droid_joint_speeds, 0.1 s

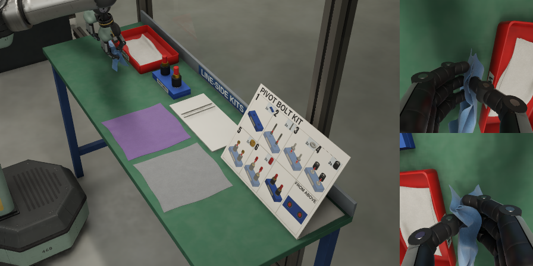R joints 104 28 -113 112 -69 -4 -5, 509 -114 101, 16 0 -99, -99 4 -16, 0, tips 0 -8 143, 23 4 144, 0 9 148, -23 2 144. L joints 107 17 -117 106 -65 1 -3, 513 60 100, 15 0 -99, 99 -1 15, 2, tips 0 12 144, 23 -5 145, 0 -8 147, -23 -2 145. Torso joints 743. Base. Camera -166 -1887 1224, 40 65 -64, 85 -52 0

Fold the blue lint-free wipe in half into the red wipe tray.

[-0.08, -0.17, 0.00, -0.36, 0.05, 0.05, -0.16, 1.00, 0.000, 0.000, 0.000, 0.000, 0.000, 0.000, 0.000, 0.000, 0.000, 0.000, 0.000, 0.000, -0.05, 0.06, -0.07, -0.18, 0.07, 0.02, -0.23, 1.00, 0.000, 0.000, 0.000, 0.000, 0.000, 0.000, 0.000, 0.000, 0.000, 0.000, 0.000, 0.000, 0.000, 0.000, 0.000, 0.00]
